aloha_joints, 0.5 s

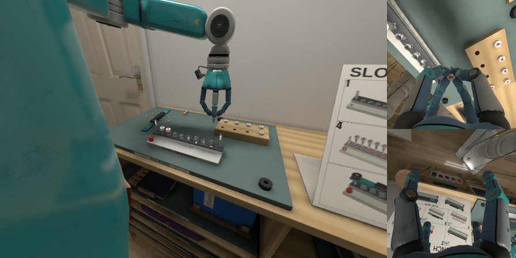R joints 127 60 -104 112 -55 75 155, 384 -167 318, 0 0 -100, 0 100 0, 126, tips 0 -73 123, 72 0 123, 0 72 123, -72 0 123. L joints 67 80 -72 115 -91 78 95, 408 357 126, 1 1 -100, 71 71 1, 11, tips 0 12 123, 13 0 122, 0 -13 123, -12 0 122. Torso joints 491. Base. Head 55 28. Camera 129 75 273, 51 72 -47, 82 -57 0
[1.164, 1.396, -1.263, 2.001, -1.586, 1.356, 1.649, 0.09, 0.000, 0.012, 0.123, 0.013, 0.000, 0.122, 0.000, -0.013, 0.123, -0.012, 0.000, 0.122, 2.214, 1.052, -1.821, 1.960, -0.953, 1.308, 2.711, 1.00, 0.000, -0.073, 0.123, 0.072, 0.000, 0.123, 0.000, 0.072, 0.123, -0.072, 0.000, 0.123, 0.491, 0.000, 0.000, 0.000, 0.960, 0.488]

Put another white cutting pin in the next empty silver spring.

[1.031, 1.753, -1.283, 2.304, -1.590, 1.199, 2.058, 0.00, 0.000, 0.005, 0.120, 0.005, 0.000, 0.119, 0.000, -0.003, 0.118, -0.004, 0.000, 0.118, 2.214, 1.053, -1.821, 1.959, -0.952, 1.309, 2.710, 1.00, 0.000, -0.073, 0.123, 0.072, 0.000, 0.123, 0.000, 0.072, 0.123, -0.072, 0.000, 0.123, 0.490, 0.000, 0.000, 0.000, 0.958, 0.488]
